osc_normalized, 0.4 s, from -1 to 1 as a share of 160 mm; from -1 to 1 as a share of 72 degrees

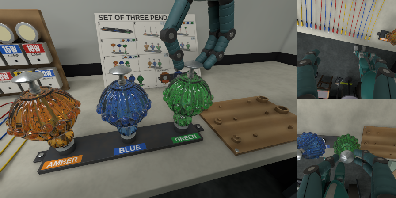R 384 -172 181, 0 -1 -100, 2 -100 1, 36, tips 0 -27 145, 12 25 146, -12 26 146. L 335 372 292, 0 0 -100, 7 -100 0, 126, tips 0 75 145, 12 -74 147, -12 -74 147. Base. Head -18 32. Camera 193 -27 242, 80 -26 -53, -31 -95 0

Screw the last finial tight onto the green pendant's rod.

[-0.010, 0.003, 0.001, 0.006, 0.005, 0.588, 0.33, 0.000, -0.010, 0.000, 0.000, 0.014, 0.000, 0.000, 0.006, 0.000, 0.000, 0.000, 0.000, 0.000, 0.000, 0.000, -1.00, 0.000, 0.000, 0.000, 0.000, 0.000, 0.000, 0.000, 0.000, 0.000, 0.000, 0.000, 0.000, 0.000, 0.000]
